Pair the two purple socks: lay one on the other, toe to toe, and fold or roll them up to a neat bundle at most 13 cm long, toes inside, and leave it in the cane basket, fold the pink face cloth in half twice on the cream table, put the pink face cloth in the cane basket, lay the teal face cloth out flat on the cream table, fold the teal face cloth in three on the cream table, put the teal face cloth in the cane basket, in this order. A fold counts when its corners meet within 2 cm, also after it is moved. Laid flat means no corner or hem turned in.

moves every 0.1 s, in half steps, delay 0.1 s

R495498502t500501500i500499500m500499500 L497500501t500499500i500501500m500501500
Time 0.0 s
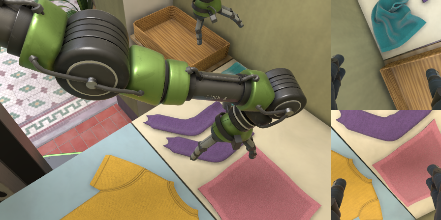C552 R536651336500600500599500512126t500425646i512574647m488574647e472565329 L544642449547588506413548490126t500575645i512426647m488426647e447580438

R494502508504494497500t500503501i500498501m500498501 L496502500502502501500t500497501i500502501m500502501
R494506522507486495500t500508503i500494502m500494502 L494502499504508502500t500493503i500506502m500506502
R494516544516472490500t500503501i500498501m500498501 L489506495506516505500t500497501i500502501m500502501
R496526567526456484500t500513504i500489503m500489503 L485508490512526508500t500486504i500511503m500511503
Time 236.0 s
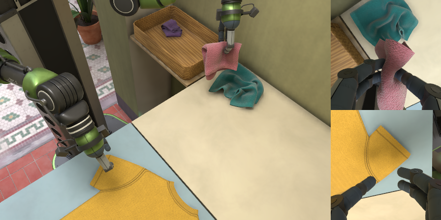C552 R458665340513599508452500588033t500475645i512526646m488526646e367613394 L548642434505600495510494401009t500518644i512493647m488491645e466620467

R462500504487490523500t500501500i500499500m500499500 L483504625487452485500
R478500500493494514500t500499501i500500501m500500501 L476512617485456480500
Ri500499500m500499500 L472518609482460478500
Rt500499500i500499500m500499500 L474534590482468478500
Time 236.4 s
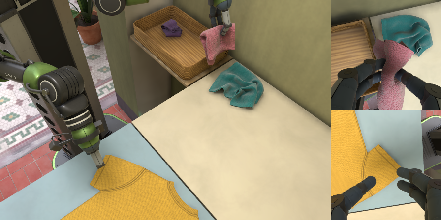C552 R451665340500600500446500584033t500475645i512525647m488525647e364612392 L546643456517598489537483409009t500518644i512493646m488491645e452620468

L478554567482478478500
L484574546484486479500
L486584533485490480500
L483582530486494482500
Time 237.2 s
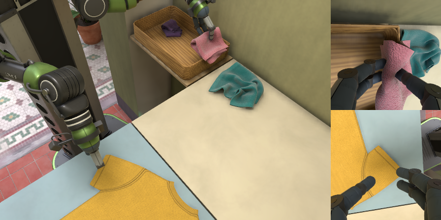C552 R451665340499600500446499584033t500474645i512525647m488525647e364612392 L539665474540589476544459420009t500519644i512494646m488492645e437617455

L459548553506496501500
L462550550513496506500
L465550550515494510500
L467548544518494513500
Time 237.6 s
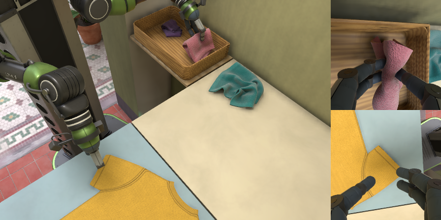C552 R451665340499600500446499584033t500474645i512525647m488525647e364612392 L532673483539590480546462420009t500519644i512494646m488492645e439617451

L472544540519492516500
L474540534521492517500
L476538531523492518500
L481532524519494516500
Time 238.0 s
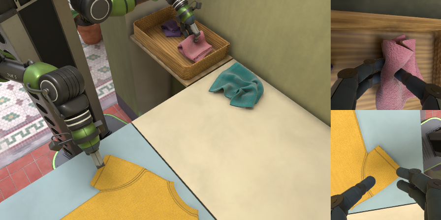C552 R451665340499600500446499584033t500474645i512525647m488525647e364612392 L526681490532595493552476418009t500518644i512493647m488491646e439616450

L487524518514494511500
L492514512509496509500
hold
hold
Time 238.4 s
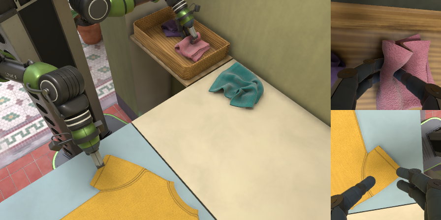C552 R451665340499600500446499584033t500474645i512525647m488525647e364612392 L524685494525597501556487418009t500518644i512492647m488491646e438616450

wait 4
L501504498
hold
hold
hold
L500502500498494499500
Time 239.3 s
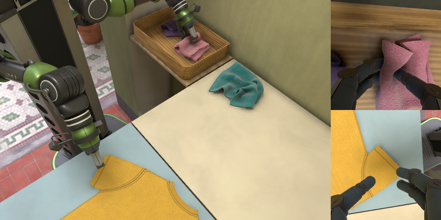C552 R451665340499600500446499584033t500474645i512525647m488525647e364612392 L524685493524597502556487418009t500517644i512492647m488491646e438616450

L500502500496488500500
L499502502492480503500
L499504502489474504500
L499506502488472503500
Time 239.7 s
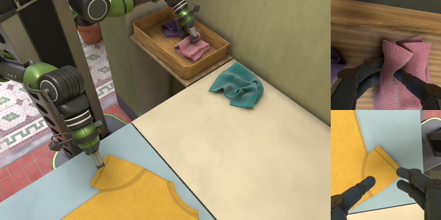C552 R451665340499600500446499584033t500474645i512525647m488525647e364612392 L524685494523597500563485423009t500517644i512492647m488491646e438616450

L500506500488472503500
L500508500488480501500
L501508498490488502500
L500508500495494502500
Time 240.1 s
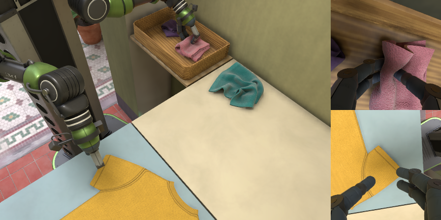C552 R451665340499600500446499584033t500474645i512525647m488525647e364612392 L524686493522597497573481435009t500517644i512492647m488491646e438616449

hold
L500504500500498500500
hold
hold
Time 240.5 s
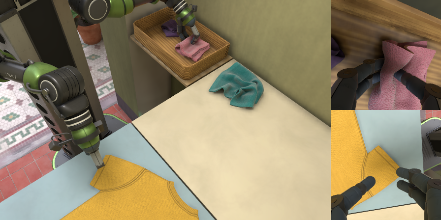C552 R451665340499600500446499584033t500474645i512525647m488525647e364612392 L524686493522597495575480436009t500517644i512493647m488491646e438616449

hold
L502496496500502500500
L504486493499506502500
L507472486498512504500
L512458479497514505500
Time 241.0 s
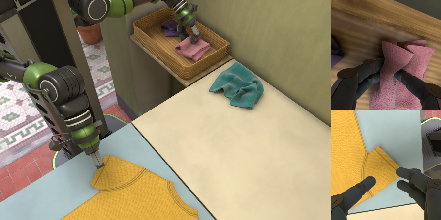C552 R451665340499600500446499584033t500474645i512525647m488525647e364612392 L524685493522597495574480435009t500518644i512493647m488491646e438616449

L517448470495516506500
L521444466491516505500
L525442459489516504500
L526442455487514500500
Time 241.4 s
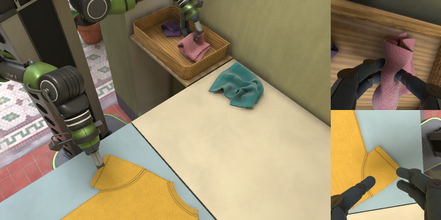C552 R451665340499600500446499584033t500474645i512525647m488525647e364612392 L527676488518598491568481429009t500518644i512492647m488491646e438617452

L528442451485512499500
L531444450481510498500
L534450448478508494500
L533456450478506491500
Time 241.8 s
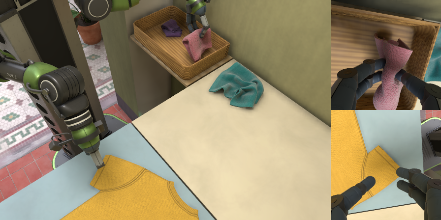C552 R451665340499600500446499584033t500474645i512525647m488525647e364612392 L532666479517597481562475426009t500518644i512493647m488491646e439618456

L529466459481504493500
L521476470486504493500
L512488484
hold
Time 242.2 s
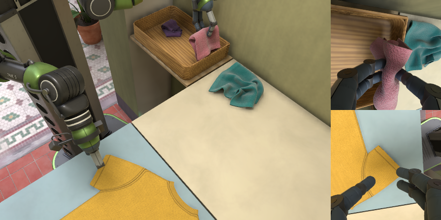C552 R451665340499600500446499584033t500474645i512525647m488525647e364612392 L537659472520593470559464428009t500518644i512493646m488491645e441618459

hold
hold
hold
hold
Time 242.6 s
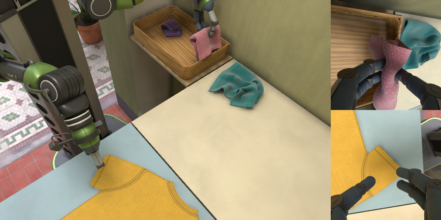C552 R451665340499600500446499584033t500474645i512525647m488525647e364612392 L538658471521593468558462428009t500519644i512493646m488492645e441618459

hold
hold
hold
hold
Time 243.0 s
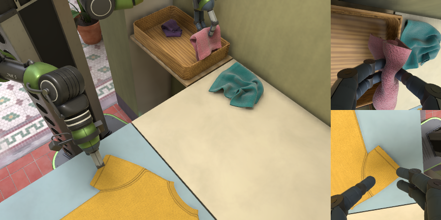C552 R451665340499600500446499584033t500474645i512525647m488525647e364612392 L538658471521593468558462428009t500519644i512493646m488492645e441618459

hold
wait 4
L496510503498504499500
L490518506496508494500
L483534516495512491500
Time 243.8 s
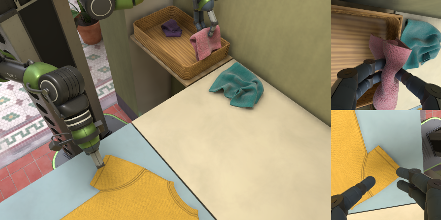C552 R451665340499600500446499584033t500474645i512525647m488525647e364612392 L537659471521592468557462427009t500519644i512493646m488492645e441618459

L475544524496514489500
L473550529498514490500
L469548532502512492500
L470546534504508495500
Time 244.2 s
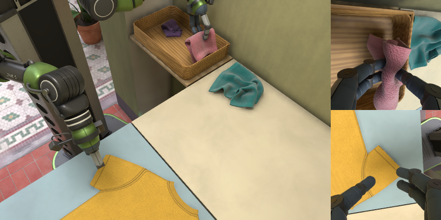C552 R451665340499600500446499584033t500474645i512525647m488525647e364612392 L533666475524590464549457424009t500519644i512493646m488492645e442618457

L471542537507504499500
L475536537508500502500
L479532534511496505500
L484524528511496505500
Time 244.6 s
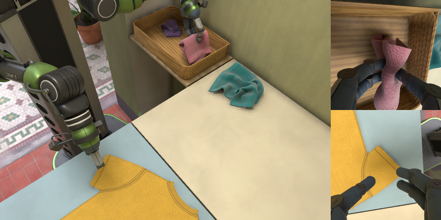C552 R451665340499600500446499584033t500474645i512525647m488525647e364612392 L529673481524591467547460422009t500519644i512493646m488492645e444618456

L489518519507496504500
hold
L498506504502498501500
L499502502502500501500
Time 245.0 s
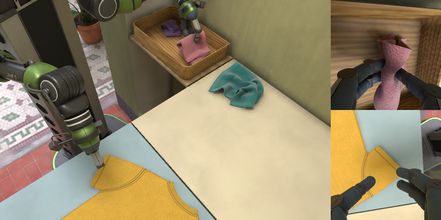C552 R451665340499600500446499584033t500474645i512525647m488525647e364612392 L527675484523593471550464421009t500518644i512493646m488492645e444618455

hold
hold
hold
L498502504500498500500
L496502507500494500500
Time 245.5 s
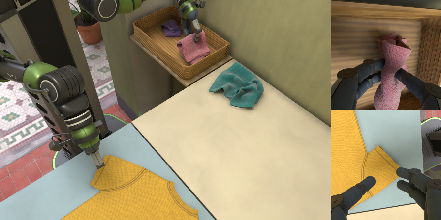C552 R451665340499600500446499584033t500474645i512525647m488525647e364612392 L527675485522593472550464421009t500518644i512493646m488492645e444618455

L494502513500488500500
L493502519501484503500
L491502522501480503500
L491504522503480504500
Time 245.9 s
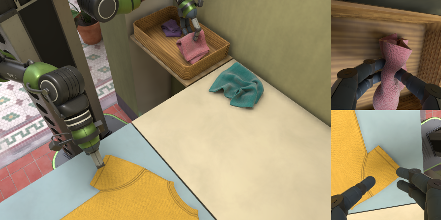C552 R451665340499600500446499584033t500474645i512525647m488525647e364612392 L526676487524594474556465425009t500518644i512493646m488492645e444618454

L493506519504482502500
L496506513504488502500
L498504508502492501500
hold
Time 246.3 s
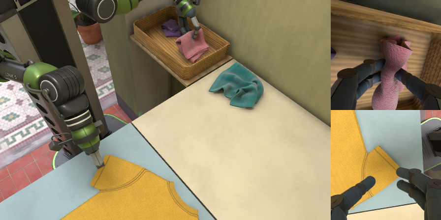C552 R451665340499600500446499584033t500474645i512525647m488525647e364612392 L525676490525594478563467430009t500518644i512493646m488491645e443618452

hold
hold
L496510503
L495518506
L493530510501500498500
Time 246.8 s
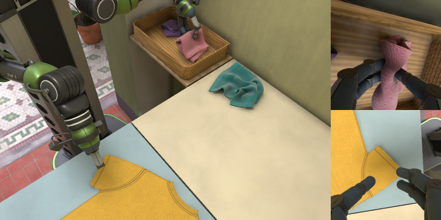C552 R451665340499600500446499584033t500474645i512525647m488525647e364612392 L525676491525594478564467431009t500518644i512493646m488491645e443617452

L492536512500500496500
L490538511
L491536509
L495530506
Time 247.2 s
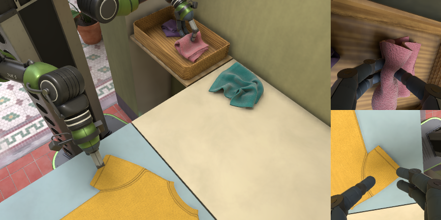C552 R451665340499600500446499584033t500474645i512525647m488525647e364612392 L523682492527594478563466431009t500518644i512493646m488491645e444618452

L497522505
L498514504
hold
hold
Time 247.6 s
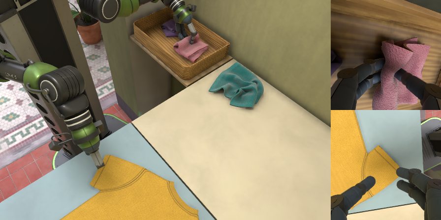C552 R451665340499600500446499584033t500474645i512525647m488525647e364612392 L523686493527594478563466431009t500518644i512493646m488491645e446618452

hold
L499498502502498501500
L496496503504496502500
L495492506507496504500
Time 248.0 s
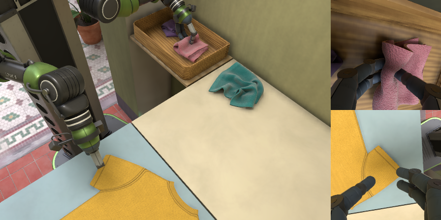C552 R451665340499600500446499584033t500474645i512525647m488525647e364612392 L522686494527594479564466431009t500518644i512493646m488491645e445618452

L493492510509496504500
L491492514511496505500
L489496514508496506500
L489500513507496504500
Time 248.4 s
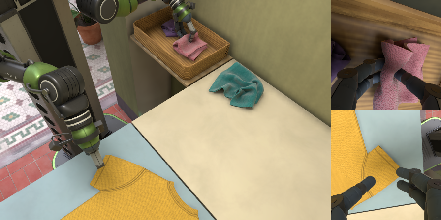C552 R451665340499600500446499584033t500474645i512525647m488525647e364612392 L521684496525596484566472431009t500518644i512493647m488491646e444617451

L493502510505498503500
L496502505504498502500
hold
hold
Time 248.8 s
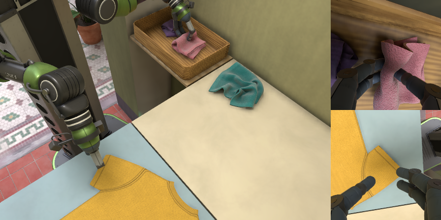C552 R451665340499600500446499584033t500474645i512525647m488525647e364612392 L520684497523596488568475431009t500518644i512493647m488491646e444617450

hold
L504492495498502499500
L510482489497504496500
L516466481495506493500
L519456474490508488500
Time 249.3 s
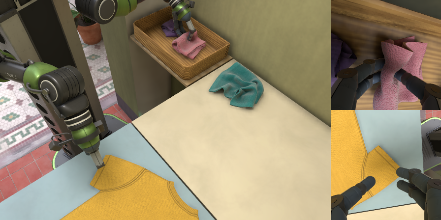C552 R451665340499600500446499584033t500474645i512525647m488525647e364612392 L521682496524596487567474430009t500518644i512493647m488491646e443617450

L525446468486510484500
L527444462483512481500
L528442460482512478500
L528444460481512475500
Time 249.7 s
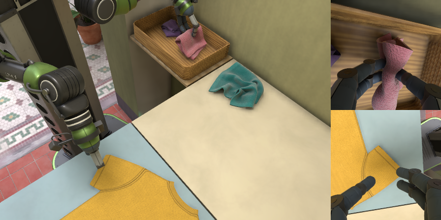C552 R451665340499600500446499584033t500474645i512525647m488525647e364612392 L525673491531593478560464429009t500518644i512493646m488492645e443617450

L527448462477512473500
L526456466474512472500t500489496
L520472472474510472500
L514490480475508474500
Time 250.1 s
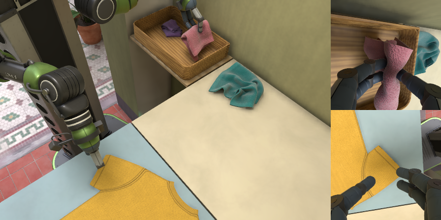C552 R451665340499600500446499584033t500474645i512525647m488525647e364612392 L530663484542583465548446431009t500519645i512493646m488492645e443617450

L505520489480506481500
L501542498486504487500
L496558507
L494562513
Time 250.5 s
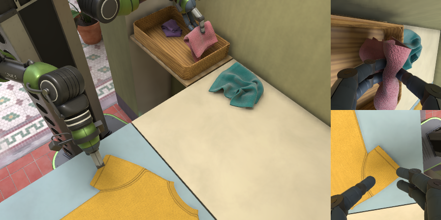C552 R451665340499600500446499584033t500474645i512525647m488525647e364612392 L532665481551572453537432437009t500519645i512494646m488493645e445618452

L489562514501500503500
L488556516505500504500
L489544514508500506500
L490532511508500506500
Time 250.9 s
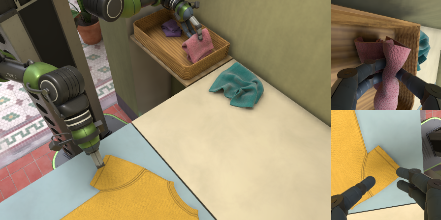C552 R451665340499600500446499584033t500474645i512525647m488525647e364612392 L531675483551572453537432437009t500519645i512494646m488493645e448619455

hold
hold
hold
hold
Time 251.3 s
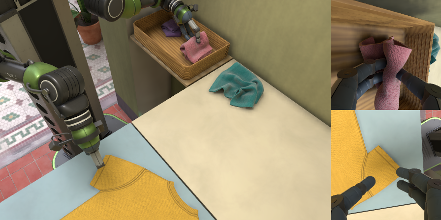C552 R451665340499600500446499584033t500474645i512525647m488525647e364612392 L529679485549575455539435434009t500519645i512494646m488493645e449619455

L502492496506498505500
L505478494513498511500
L511458487521496517500
L514444480525496521500
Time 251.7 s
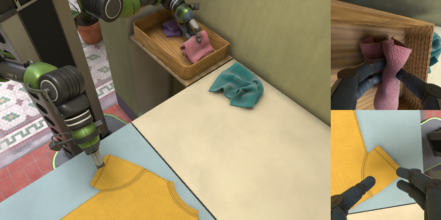C552 R451665340499600500446500584033t500474645i512525647m488525647e364612392 L530676484546579459542440432009t500519645i512494646m488492645e447618454

L519440474531494524500
L524444469534494526500
L527450467536494526500
L531456464534494526500
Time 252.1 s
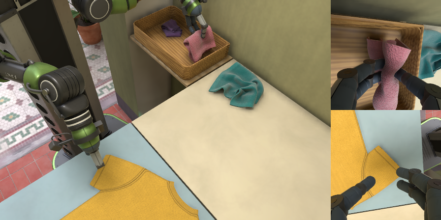C552 R451665340499600500446499584033t500474645i512525647m488525647e364612392 L533667480533591477553462424009t500518644i512493647m488492646e439617452

L533468460533494523500
L532482462532494522500
L523504471525496517500
L511522486518496513500
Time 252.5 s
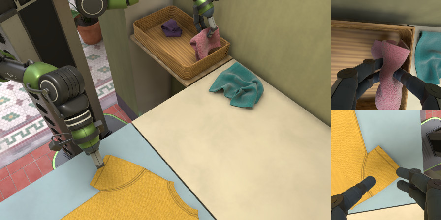C552 R451665340499600500446499584033t500474645i512525647m488525647e364612392 L538661474519598498559487421009t500517644i512492647m488491646e436617460

L492538507i500511495
L479542525
L466542542
L460540550499500497500
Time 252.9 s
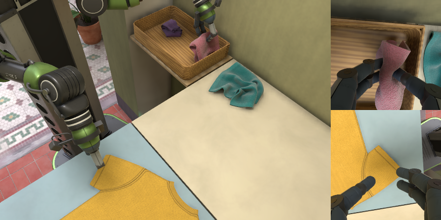C552 R451665340499600500446499584033t500474645i512525647m488525647e364612392 L537667475515599504561494421009t500517643i512492647m488491646e436617462

L459540551497500496500
L460542550495500496500
L463544544495498497500
L468546542495498497500
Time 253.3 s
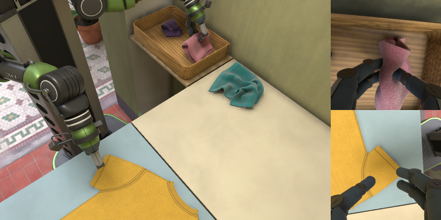C552 R451665340499600500446499584033t500474645i512525647m488525647e364612392 L530674484517598501561490421009t500517643i512492647m488491646e435616456

L474546536496498498500
L479544530497498496500
L483536521
L489526514498498499500
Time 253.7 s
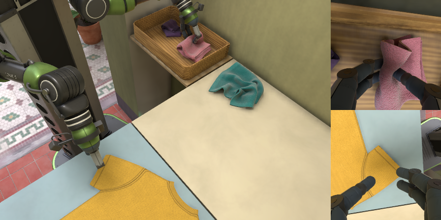C552 R451665340499600500446499584033t500474645i512525647m488525647e364612392 L526682490519598499561487422009t500517643i512492647m488491646e437616452

L494516508
hold
hold
hold
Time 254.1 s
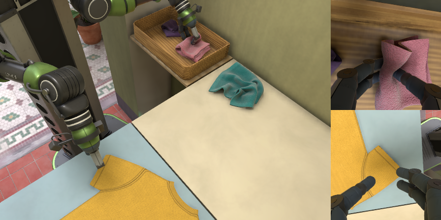C552 R451665340499600500446499584033t500474645i512525647m488525647e364612392 L525684492519598498562486423009t500517643i512492647m488491646e438617452

hold
L501502503503500499500
L504504506504500495500
L507506512504500491500
L509506513505500489500
L507508512
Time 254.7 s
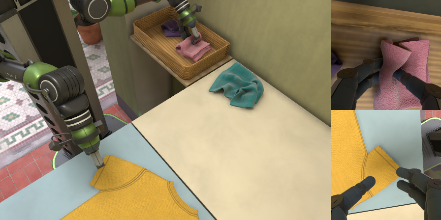C552 R451665340499600500446499584033t500474645i512525647m488525647e364612392 L525685493523597500561486422009t500517643i512492647m488491646e438616451

L505508507503500495500
hold
hold
hold
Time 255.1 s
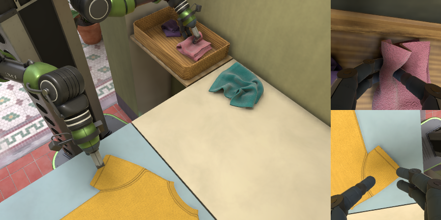C552 R451665340499600500446499584033t500474645i512525647m488525647e364612392 L526685494526597502561485422009t500517643i512492647m488491646e439617451

L498504504
L497504505t500496499i500504497m500501498
L495504506t500505501i500490499m500490500
L495504506t500511502i500482500m500483501
L495502506t500513502i500481500m500483501
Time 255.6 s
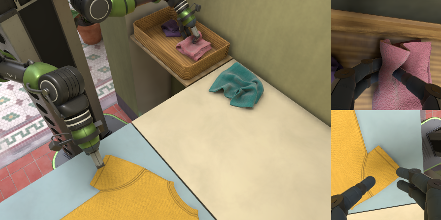C552 R451665340499600500446499584033t500474645i512525647m488525647e364612392 L526686495526597502561485422015t500519644i512487647m488486646e439617451

L495502506t500512501i500485499m500487500
L495502506t500509501i500494500m500494500
L495502506i500499500m500499500
L495502506
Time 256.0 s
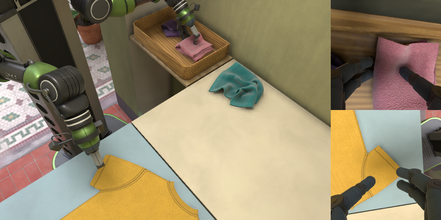C552 R451665340499600500446499584033t500474645i512525647m488525647e364612392 L525686496526597502561485422043t500532645i512471647m488471647e439617450

L496502505i500501500
L496504505t500499500
L496502503
L496498505t500497500
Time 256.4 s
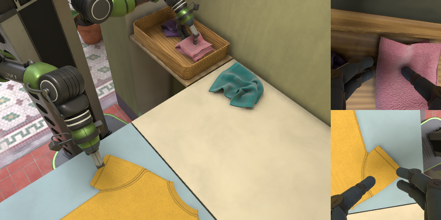C552 R451665340499600500446499584033t500474645i512525647m488525647e364612392 L524686497526597502561485422045t500534646i512472647m488472647e440617450

L495490506t500497500
L492476512t500496500
L492460512
L495444506
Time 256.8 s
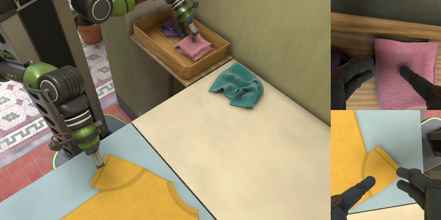C552 R451665340499600500446499584033t500474645i512525647m488525647e364612392 L523683498526597502561485422041t500530646i512472647m488472647e440617450

L504436493501496503500
L522444468504490506500
L537460447505484507500
L541476444504484506500
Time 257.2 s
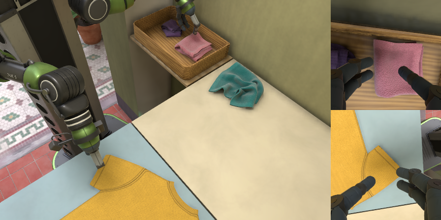C552 R451665340499600500446499584033t500474645i512525647m488525647e364612392 L525672496523597504564488424040t500529646i512472647m488472647e438616449

L533486454503486504500
L520492472
hold
hold
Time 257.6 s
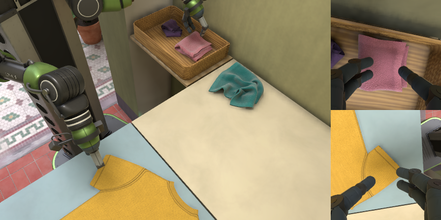C552 R451665340499600500446499584033t500474645i512525647m488525647e364612392 L530669488520598508570491429040t500529646i512472647m488472647e432615453

L500502500500500500500
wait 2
L502502501504500502500t500504500i500497500m500496500
L502502501506500505500t500512500i500488500m500488500
L506504501512498508500t500520500i500480500m500480500
